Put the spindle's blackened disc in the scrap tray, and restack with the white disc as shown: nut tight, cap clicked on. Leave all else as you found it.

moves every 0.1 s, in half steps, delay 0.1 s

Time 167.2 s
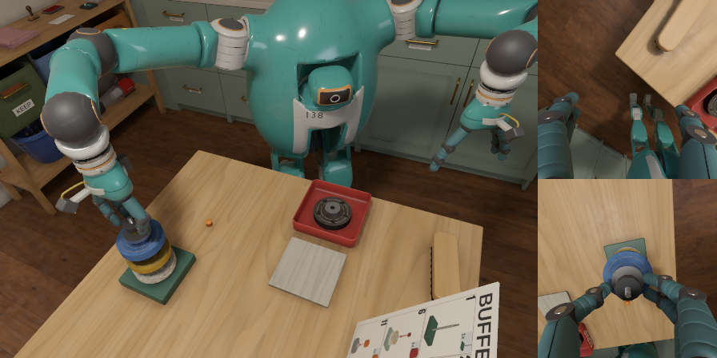C545 R426625352499600500407499536042t500470645i512529647m488529647e404576423 L595633392501600500402501478126t500575645i512426647m488426647e645588445

R502500502500388500500
R500498502500388500500
R498500500500390500500
R498500502500388500500
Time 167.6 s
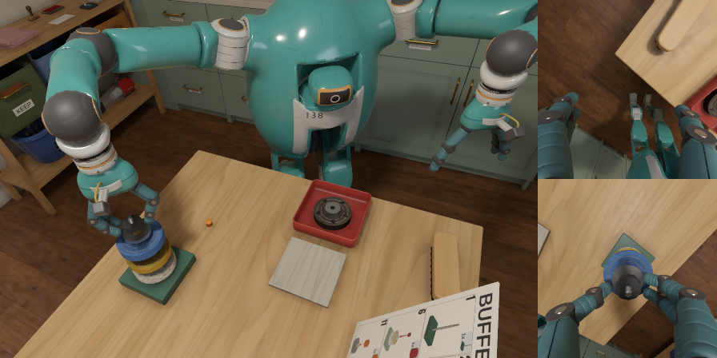C545 R426625352500600500411499455042t500470645i512529647m488529647e403576423 L595633392501600500402501478126t500575645i512426647m488426647e645588445

R500500502500388500500
R500500500500388498500
R498500500500386498500e500498502
R498502500500394500500
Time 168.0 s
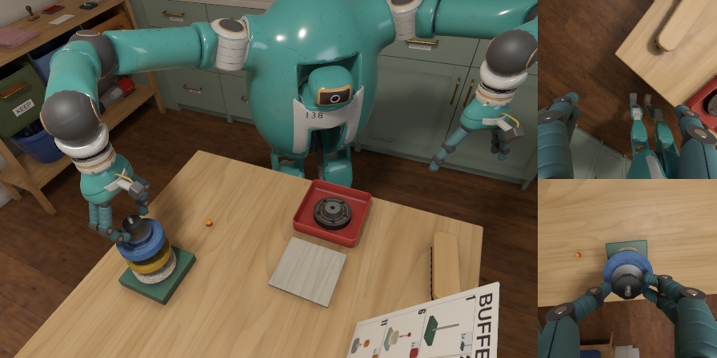C545 R426626353500600500475500403042t500470645i512529647m488529647e403576423 L595633392501600500402501478126t500575645i512426647m488426647e645588445

R500500500498436500500
R500502500500478500500
R500498500500496500500
hold
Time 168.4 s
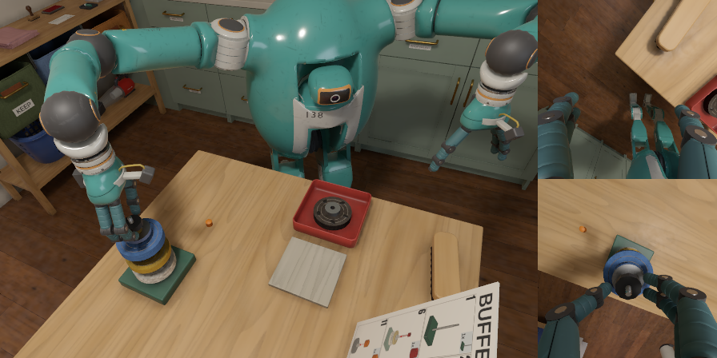C545 R426625353500600500504500400042t500470645i512529647m488529647e403576423 L595633392501600500402501478126t500575645i512426647m488426647e645588445

R500500500500502500500t500504500i500495500m500495500
R500500500500508500500t500512500i500487500m500488500
R500500500500520500500i500487500m500488500
R500500500500546500500t500503500i500498499m500498499
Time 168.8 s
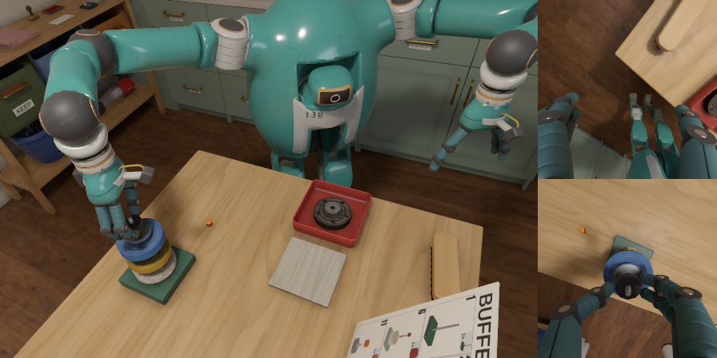C545 R426625353500600500497500400028t500477646i512522648m488522647e403576423 L595633392501600500402501478126t500575645i512426647m488426647e645588445

R500500500500572500500t500505498i500496498m500495498
R502502500500596500500t500514494i500490495m500489495
R502502500500610500500t500521491i500484494m500483494
R500500498500616500500e502492500
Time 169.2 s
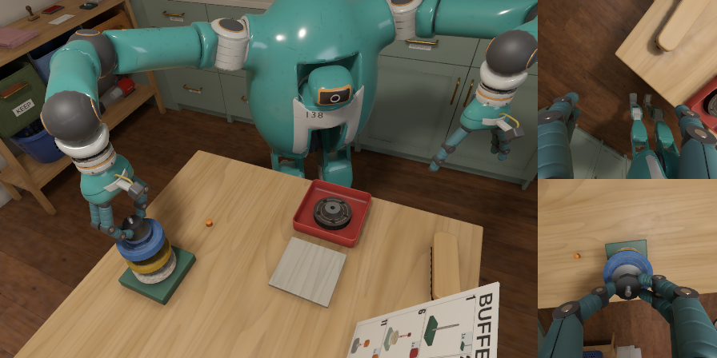C545 R426626353500600499435500424026t500478645i512521646m488521646e403576423 L595633392501600500402501478126t500575645i512426647m488426647e645588445

R500500498502618500500t500520492i500484495m500483495
R500500498502618500500m500484495
R500500498500616500500
R500500498500618500500
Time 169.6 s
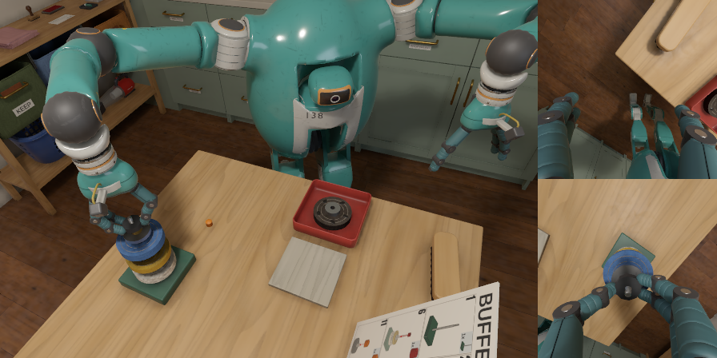C545 R426626352500600500400500501025t500478645i512520646m488521646e403576423 L595633392501600500402501478126t500575645i512426647m488426647e645588445

R500500498500618500500
R498500496500618500500
R498500496500618500500e504492498
R498500498500618500500
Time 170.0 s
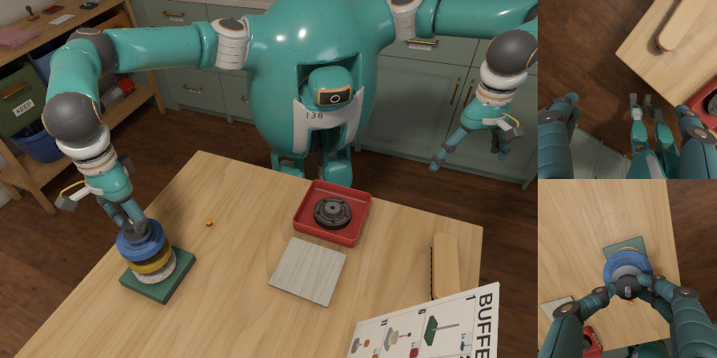C545 R426626352499600500438500578025t500478645i512520646m488521646e404575423 L595633392501600500402501478126t500575645i512426647m488426647e645588445

R498500498500618500500
R498500498500618500500
R496500498500618500500
R496500498500618500500
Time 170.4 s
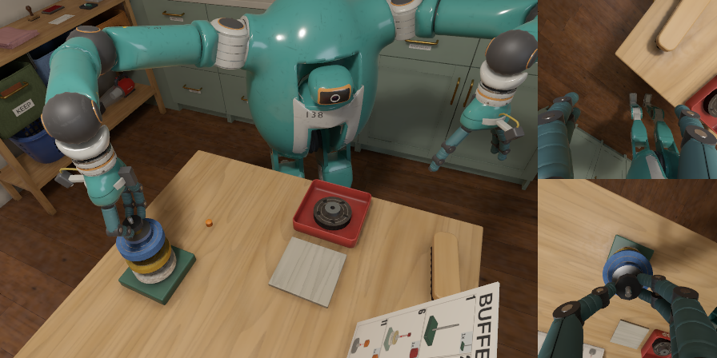C545 R426626352499600500521500598025t500479645i512521646m488521646e404575423 L595633392501600500402501478126t500575645i512426647m488426647e645588445

R496500500500618500500e502492500
R498500500500618500500
R498500500500618500500
R498500500502618500500
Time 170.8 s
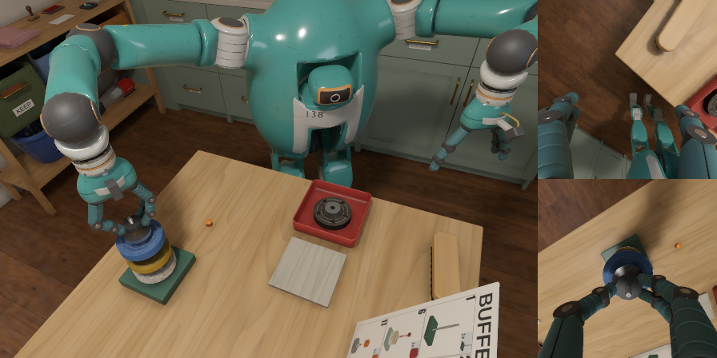C545 R426626352500600500589500546025t500479645i512521646m488521646e404574423 L595633392501600500402501478126t500575645i512426647m488426647e645587445

R498500500502618500500
R498500500500618500500
R498500500500614500500
R500500500500588500500
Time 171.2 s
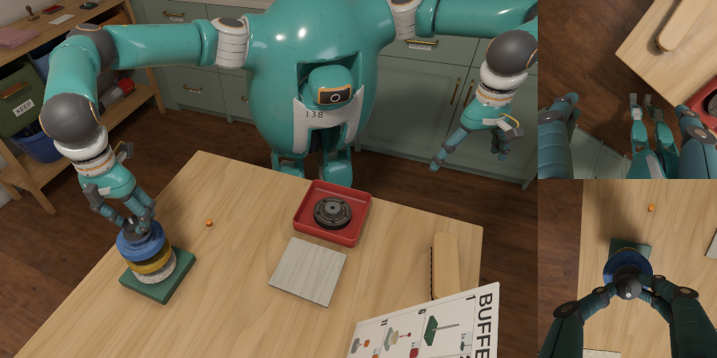C545 R426626352500600501593500462025t500479645i512521646m488521646e404574423 L595633392501600500402501478126t500575645i512426647m488426647e645587445

R500500500500558500500e500492504
R498500500500544500500
R500500500500492500500
hold
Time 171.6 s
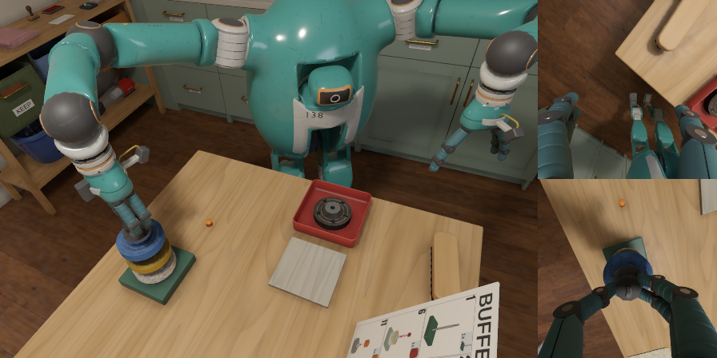C545 R426626353500600500582500442025t500479645i512520646m488521646e404573424 L595633392501600500402501478126t500575645i512426647m488426647e645588445

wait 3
Rt500515494i500489496m500488496
Rt500505498i500496499m500496499
Rt500499500i500501500m500501500
Rt500498500i500502500m500502500
R500496500t500497500i500503500m500503500
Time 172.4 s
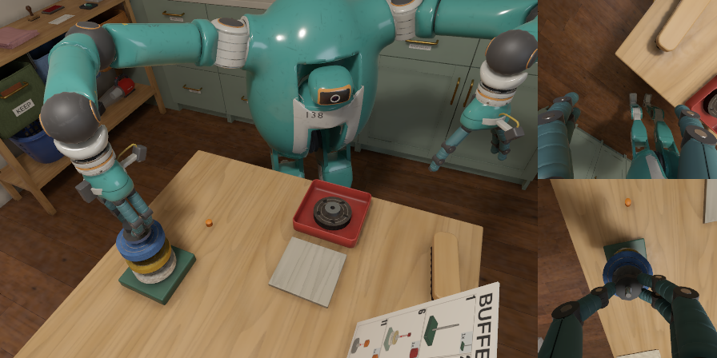C545 R426626353500600500584500446029t500476645i512522647m488523647e404573424 L595633392501600500402501478126t500575645i512426647m488426647e645588445

R500486500t500496500i500504500m500504500
R500464500500498500500t500491500i500510500m500509500
R502444504500494500500t500493500i500508500
R516446520500482500500m500505500
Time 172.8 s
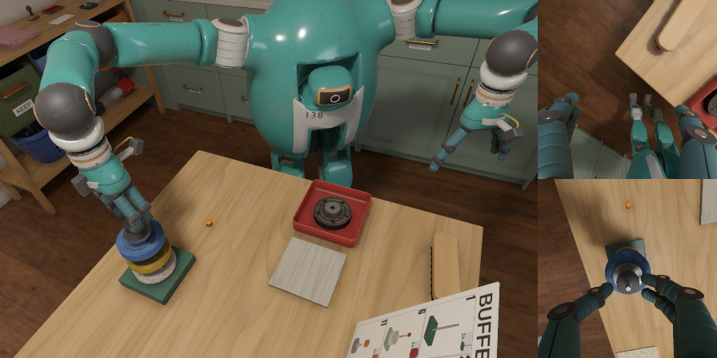C545 R426619353500600500585500447044t500469645i512530647m488530647e405571424 L595633392501600500402501478126t500575645i512426647m488426647e645588445

R529464539500468500500
R537482551500462502500
R541494557500462500500
R543500559502462500500
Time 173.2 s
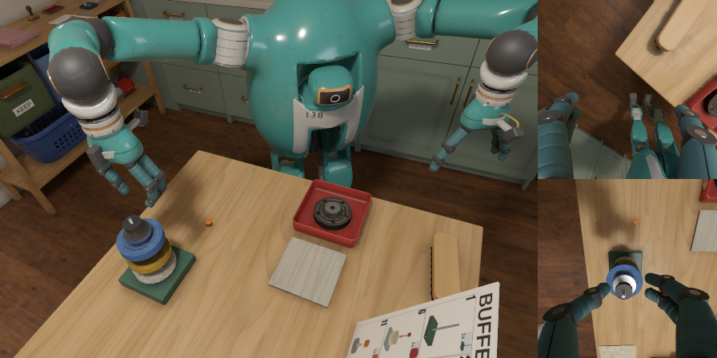C545 R433614363500600500596500471047t500468645i512532647m488532647e402570429 L595633392501600500402501478126t500575645i512426647m488426647e645588445

R545504559502462500500
R545512559500462500500
R541522555500464498500
R537536551502464498500
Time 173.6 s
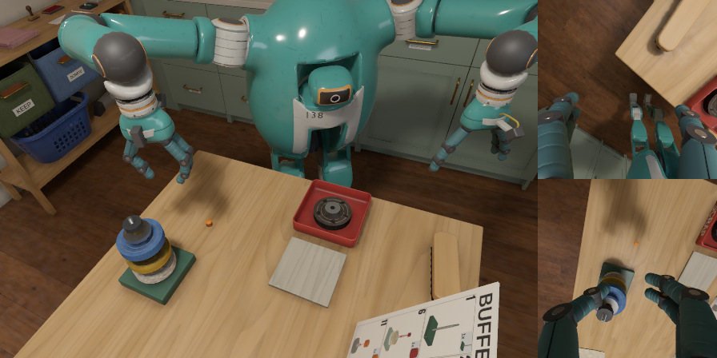C545 R443616376499600500600501499047t500468645i512532647m488532647e398570434 L595633392501600500402501478126t500575645i512426647m488426647e645588445

R533546543502462500500
R525558535500462500500
R517566524500464498500
R510570514500464498500
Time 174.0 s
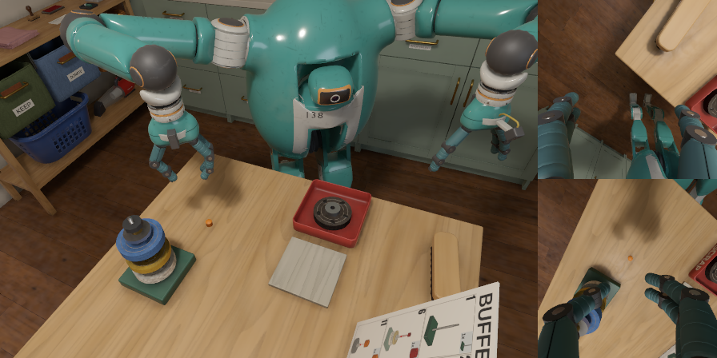C545 R449629383500600500596500527047t500468645i512532647m488532647e397572437 L595633392501600500402501478126t500575645i512426647m488426647e645588445

R506572508500462500500
R502574502500462500500
R500574500500462500500
R500574500500462500500
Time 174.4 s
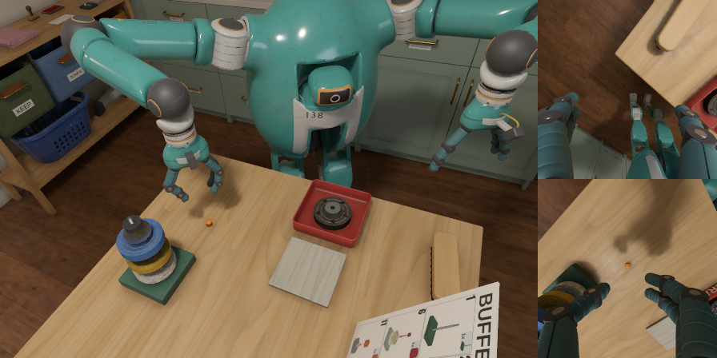C545 R450645384500600500584500554047t500468645i512532647m488532647e396575435 L595633392501600500402501478126t500575645i512426647m488426647e645588445

R500572500500464500500
R500564500500472500500
R500552500498480500500
R500528500498488498500
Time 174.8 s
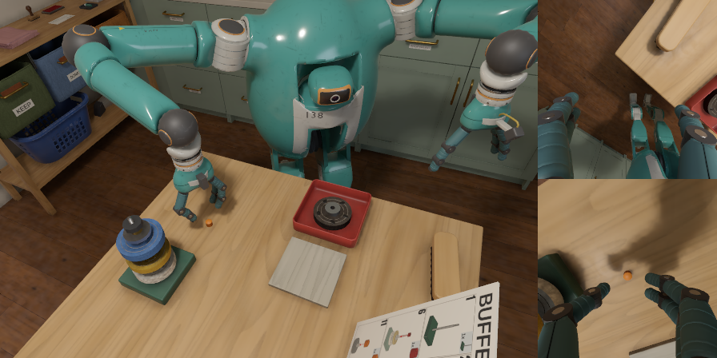C545 R450659384499600500570500571047t500468645i512532647m488532647e397578432 L595633392501600500402501478126t500575645i512426647m488426647e645588445

R498508500
R498500500500500500500
hold
hold
hold
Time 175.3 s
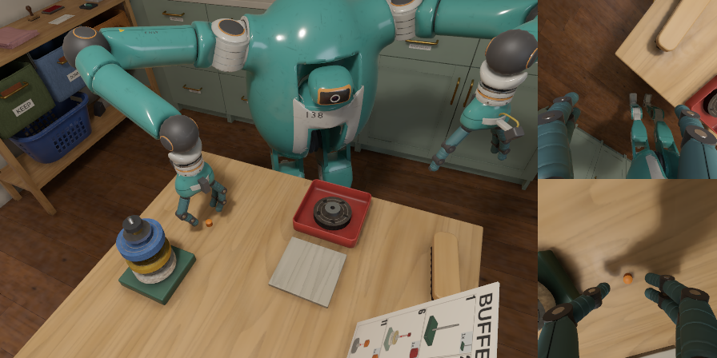C545 R450660385500600500569500572047t500468645i512532647m488532647e397578432 L595633392501600500402501478126t500575645i512426647m488426647e645588445

hold
R500518498t500508501i500491500m500491500
R500536498t500501500i500498500m500498500e506502488
R500538500t500508499i500493499m500493499
R500524498t500505500i500495500m500495500
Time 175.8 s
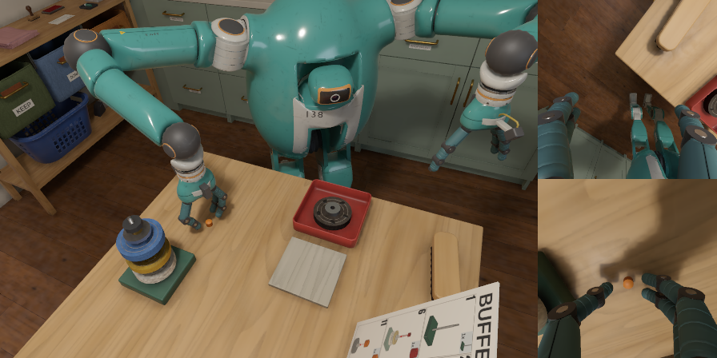C545 R450665384500600500569500572039t500472645i512527647m488527647e398579431 L595633391501600500402501478126t500575645i512426647m488426647e645587446

R500518502t500504500
Rt500504500i500496500m500496500
Rt500504499
Rt500512496i500491497m500491497
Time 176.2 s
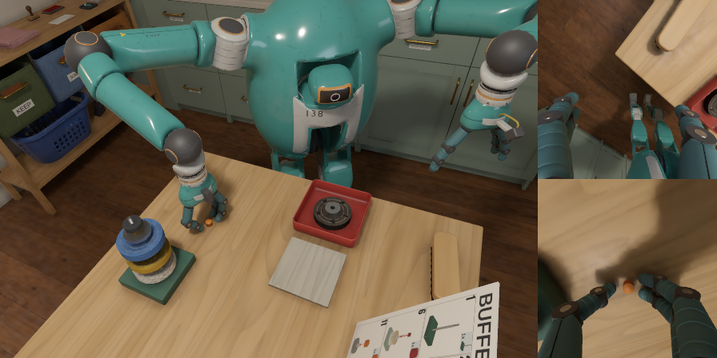C545 R450667384500600500569500572027t500478645i512522646m488522646e398580430 L595633392501600500402501478126t500575645i512426647m488426647e645587446

Rt500502500i500497500m500497500
Rt500501502i500497501m500497501
Rt500500503i500498502m500498502
Ri500496500m500496500
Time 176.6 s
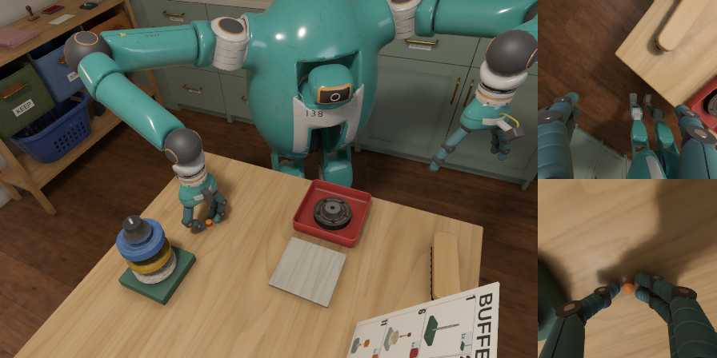C545 R450667384500600500569500572019t500482646i512518647m488517647e398580430 L595633392501600500402501478126t500575645i512426647m488426647e645587446

Rt500505500i500495500m500495500
Rt500506500i500494500m500495500
R500500500500498500500t500506500m500495500
Rt500506500i500495500m500495500
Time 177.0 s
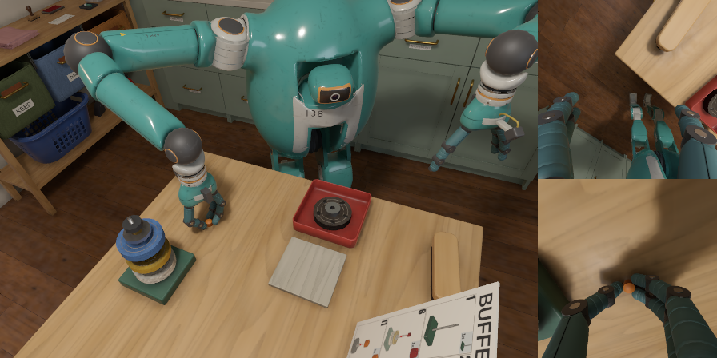C545 R450667384500600500569500573009t500487646i512512647m488513647e398580430 L595633392501600500402501478126t500575645i512426647m488426647e645587446

Rt500500499i500494499m500500499
Rt500504498i500497499m500497499
Rt500508496i500496497m500494497
Ri500497498
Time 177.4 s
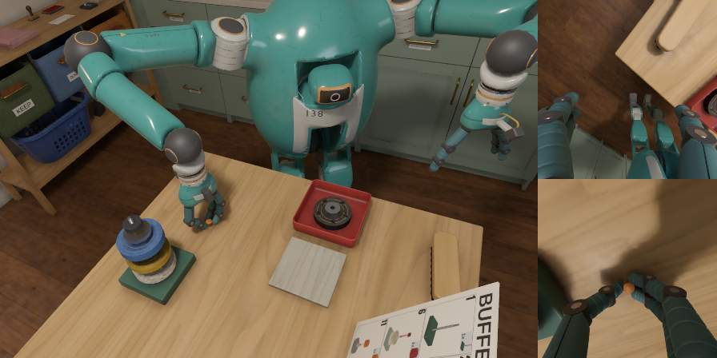C545 R450667384500600500568500573007t500487646i512510647m488512647e398580430 L595633392501600500402501478126t500575645i512426647m488426647e645587446

Rt500507497m500495498
hold
Ri500496499m500494498
R500494500
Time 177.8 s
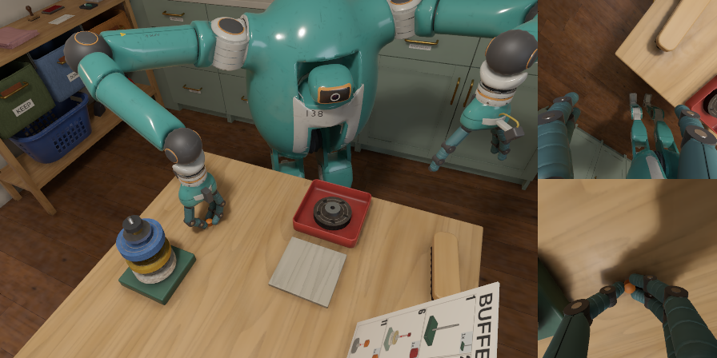C545 R450667384500600500568500573006t500488645i512511646m488512647e398580430 L595633392501600500402501478126t500575645i512426647m488426647e645587446

R500466500500502500500
R500434500500506500500
R500410502500508500500
R500396502500510500500
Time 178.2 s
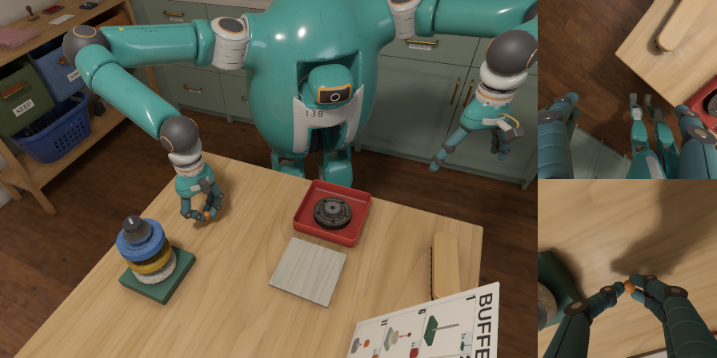C545 R450654384500600500571500570006t500488645i512511647m488512647e397576434 L595633392501600500402501478126t500575645i512426647m488426647e645587446

R500392500500512500500t500507498i500495498
R500392498502512500500t500508497i500494497m500493497
R494392492502510500500t500509496i500493497m500492497
R486396480500510500500
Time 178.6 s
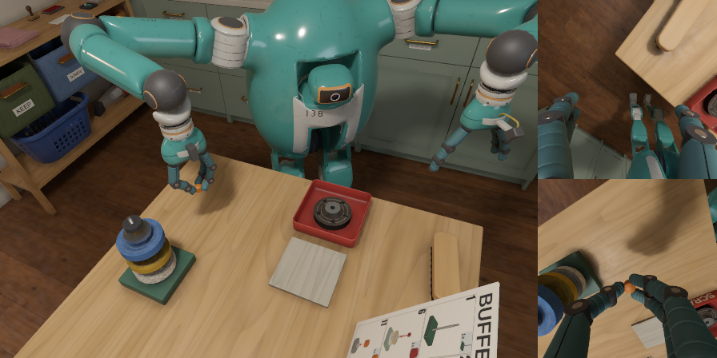C545 R449630384500600500577500564005t500489645i512510646m488512647e396572437 L595633392501600500402501478126t500575645i512426647m488426647e645587446

R471410461500512500500i500494498
R457426443502512500500t500508497
R446452427502512502500
R440474419500512502500
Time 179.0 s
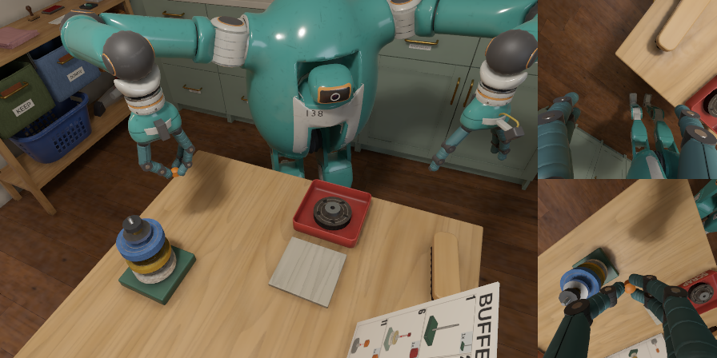C545 R440614372500600500582500557005t500489645i512510646m488512647e399570433 L595633392501600500402501478126t500575645i512426647m488426647e645587446

R436490413498512500500e523496463
R438500415498510500500
R450514433498508502500
R465524455498508502500
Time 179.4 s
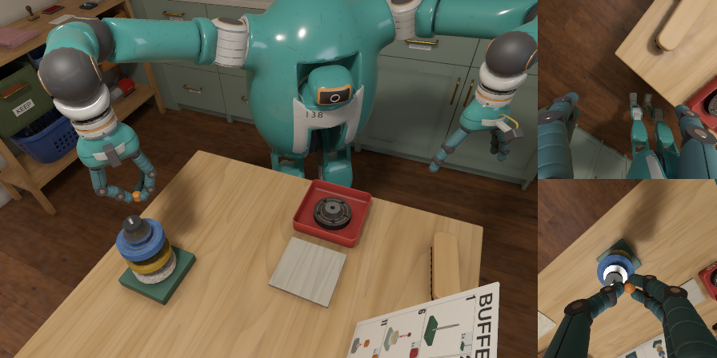C545 R428614355501600500586499550005t500489645i512510646m488512647e404571424 L595633392501600500402501478126t500575645i512426647m488426647e645588445

R481522476
Rt500506498i500497499m500494498
hold
hold
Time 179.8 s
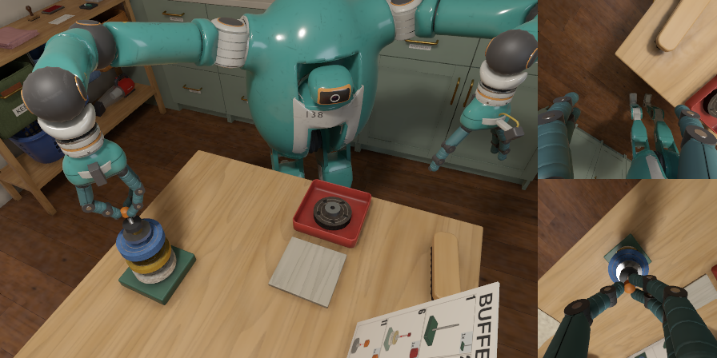C545 R425616352500600500588500548006t500488646i512510646m488512647e405572423 L595633392501600500402501478126t500575645i512426647m488426647e645587445

hold
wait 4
R500502500
R500506500
R500508502
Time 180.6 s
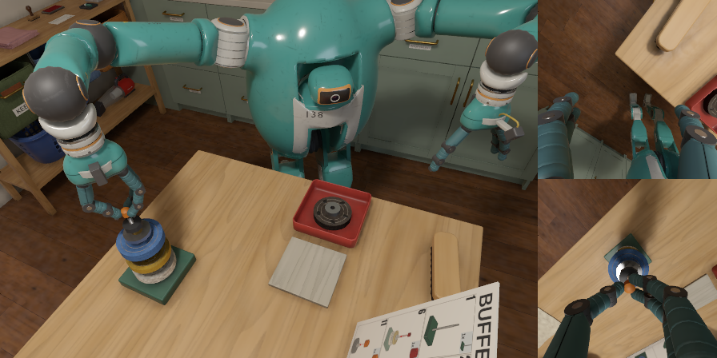C545 R425617352500600500588500548006t500488646i512510646m488512647e405572423 L595633392501600500402501478126t500575645i512426647m488426647e645588445

R500510502
R500510500
R500510500
R502508500
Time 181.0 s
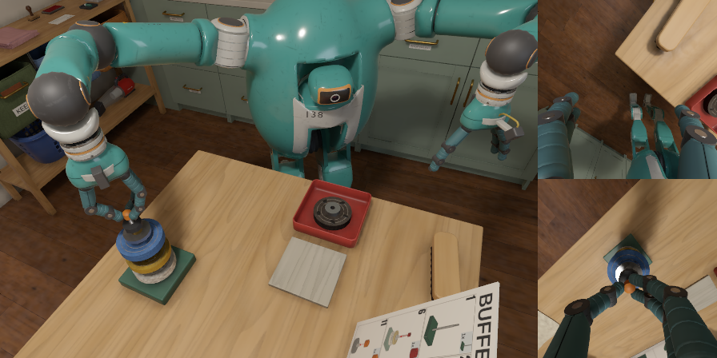C545 R425619352500600500587500548006t500488646i512510646m488512647e404572423 L595633392501600500402501478126t500575645i512426647m488426647e645588445

R500508500
R500510500
R500510500
R500508500
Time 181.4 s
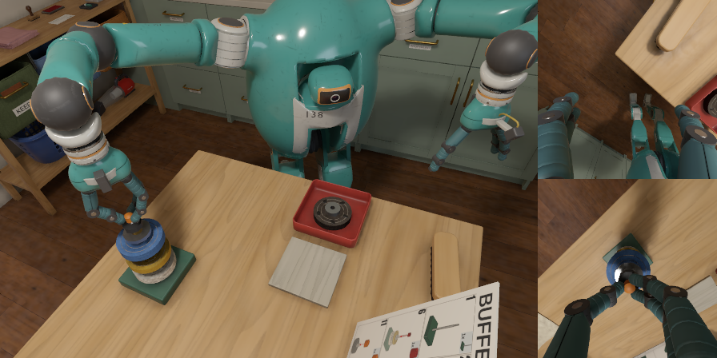C545 R425621352500600499588500548006t500488646i512510646m488512647e404573423 L595633392501600500402501478126t500575645i512426647m488426647e645587445

R500500500
Rt500507497i500496498
hold
hold
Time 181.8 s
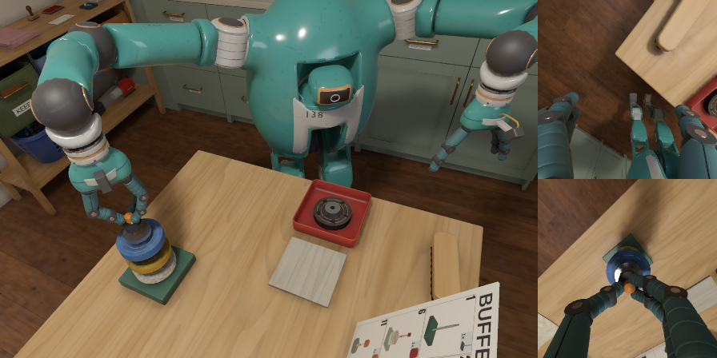C545 R425621352500600500588500548006t500488646i512510646m488512647e404573423 L595633392501600500402501478126t500575645i512426647m488426647e645588445

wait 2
R500502500t500509496i500495498m500493497
R500504500t500512495i500492497m500490496
R500506500
R500508500t500513494i500492497m500490496
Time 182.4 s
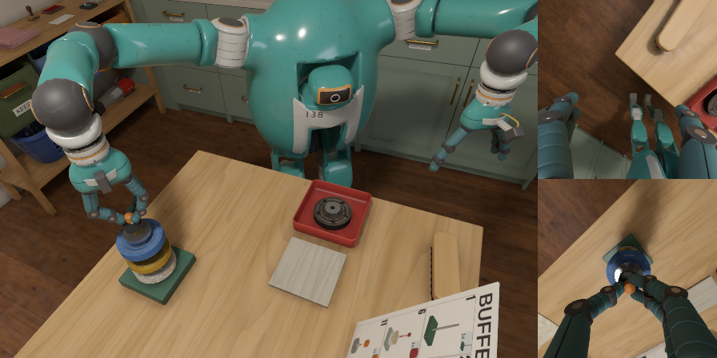C545 R425621352500600499588500548004t500489645i512509646m488511646e404573423 L595633392501600500402501478126t500575645i512426647m488426647e645587445

R500508500t500514494i500491497m500488496
R500510500t500515493i500491496m500488495
hold
R500510500i500491496m500489496
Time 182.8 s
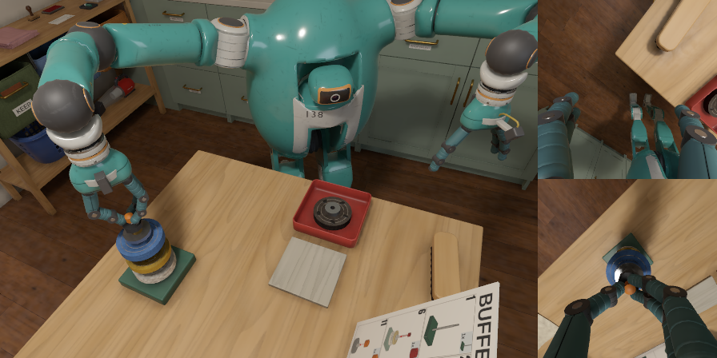C545 R425621352500600499588500548003t500489645i512508645m488511646e404573423 L595633392501600500402501478126t500575645i512426647m488426647e645588445

hold
hold
hold
R500500500
hold
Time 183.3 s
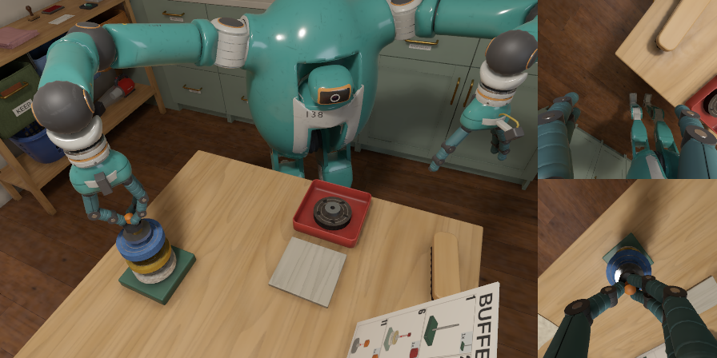C545 R425622352500600499588500548003t500490645i512508645m488511646e404573423 L595634392501600500402501478126t500575645i512426647m488426647e645588445

hold
hold
R500500500
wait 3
Rt500513494
R500504502t500506497i500496498m500495498
R502508502t500499500i500501500m500501500
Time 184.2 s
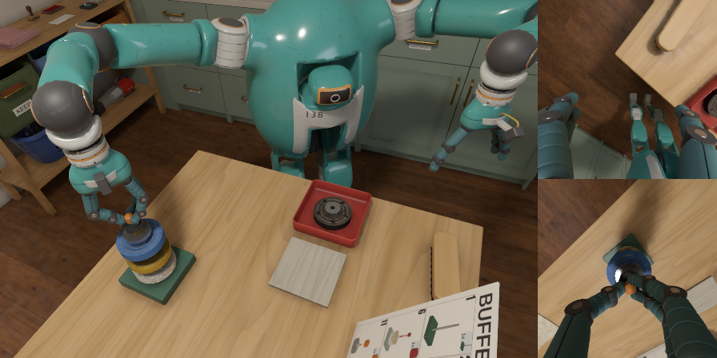C545 R425621352500600500587500548003t500490645i512508646m488511646e404573424 L595633392501600500402501478126t500575645i512426647m488426647e645587445

Rt500498500i500502500m500502500
R500506500502498500500t500498500i500503500m500503500
R500502500t500497500i500505500m500504500
R500494500500500500500t500491500i500511501m500509500
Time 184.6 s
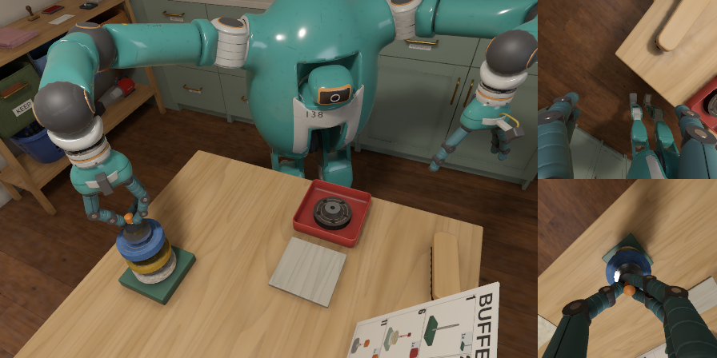C545 R425622352500600500587500549008t500487645i512510645m488514646e404573423 L595633392501600500402501478126t500575645i512426647m488426647e645588445

R500472500t500483500i500521501m500519500
R500452504t500477500i500524501m500523500
R500440520m500517500
R495436540m500508500
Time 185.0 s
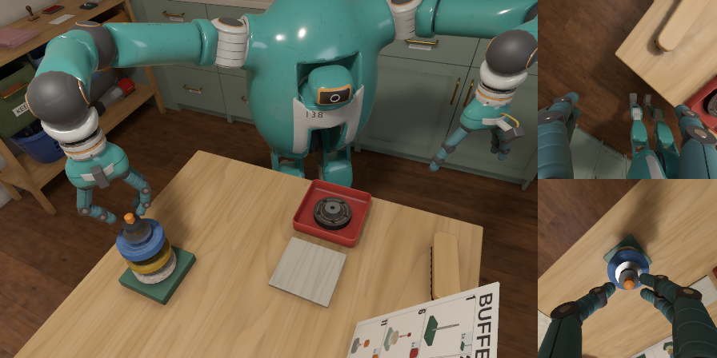C545 R425615353500600500587500549047t500468645i512531647m488533647e404571424 L595633392501600500402501478126t500575645i512426647m488426647e645587445

R490456566
R488484586
R488498596
R488502594
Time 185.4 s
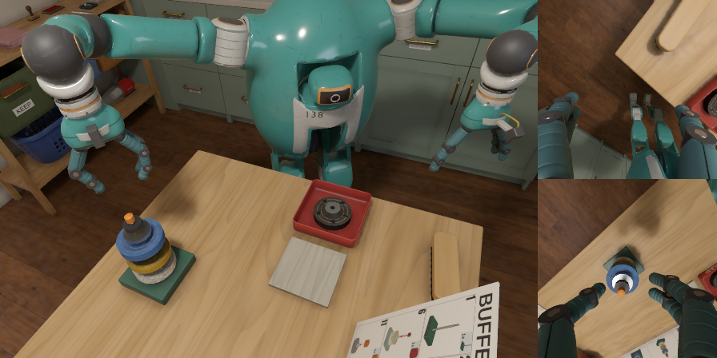C545 R423607368500600499587501549059t500461645i512537647m488537647e397570438 L595633392501600500402501478126t500575645i512426647m488426647e645588445

R490502580
R493500560
R495500534
hold
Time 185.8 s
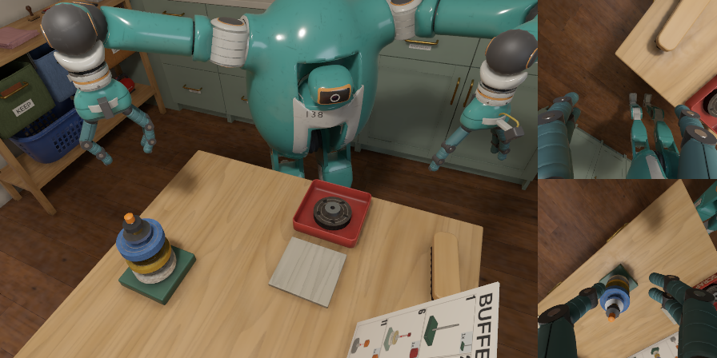C545 R421607384500600499587500549059t500461645i512537646m488537647e392571450 L595633392501600500402501478126t500575645i512426647m488426647e645588445

hold
hold
hold
hold
